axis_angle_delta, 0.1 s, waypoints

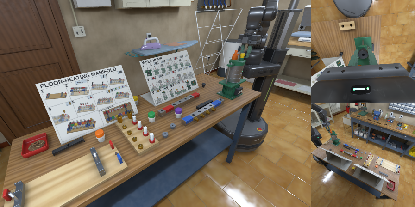R 375 256 1039, 0 0 -100, -38 93 1, 27. Base. Camera 1131 1085 1297, -16 -84 -52, -98 21 -4

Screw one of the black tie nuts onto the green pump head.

position: 0.2 -0.1 0.0; rotation: 0.00 0.00 -1.00 51.6; gripper: 0.0
base: 0.1 -0.1 0.0
